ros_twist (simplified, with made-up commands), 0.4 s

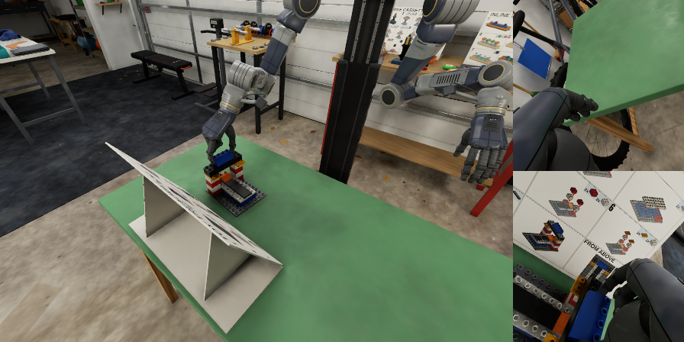R 544 -265 132, -1 -1 -100, 95 -31 0, 38, tips 15 10 124, 15 83 125, 6 45 63, -10 43 56, -22 42 51. L 288 371 135, 0 0 -100, -99 -11 0, 96, tips 15 12 123, 21 -106 124, 4 -106 125, -13 -107 122, -28 -104 102. Base. Camera 1026 120 563, -68 -37 -63, -47 88 -2

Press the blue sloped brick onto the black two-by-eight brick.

right_twist: {linear: {x: -0.006, y: 0.002, z: -0.027}, angular: {x: 0.00, y: 0.03, z: 0.00}}
right_gripper: {position: 0.023}
right_thumb: {thumb_x: 0.001, thumb_y: 0.013, thumb_z: -0.006}
right_index: {index_x: 0.001, index_y: -0.010, index_z: -0.005}
right_middle: {middle_x: 0.000, middle_y: 0.000, middle_z: 0.000}
right_ring: {ring_x: 0.000, ring_y: 0.000, ring_z: 0.000}
right_little: {little_x: 0.000, little_y: 0.000, little_z: 0.000}
left_twist: {linear: {x: -0.001, y: 0.001, z: 0.000}, angular: {x: 0.00, y: 0.00, z: 0.00}}
left_gripper: {position: 0.096}
left_thumb: {thumb_x: 0.000, thumb_y: 0.000, thumb_z: 0.000}
left_index: {index_x: 0.000, index_y: 0.000, index_z: 0.000}
left_middle: {middle_x: 0.000, middle_y: 0.000, middle_z: 0.000}
left_ring: {ring_x: 0.000, ring_y: 0.000, ring_z: 0.000}
left_little: {little_x: 0.000, little_y: 0.000, little_z: 0.000}
cmd_vel: {linear: {x: 0.000, y: 0.000}, angular: {z: 0.000}}
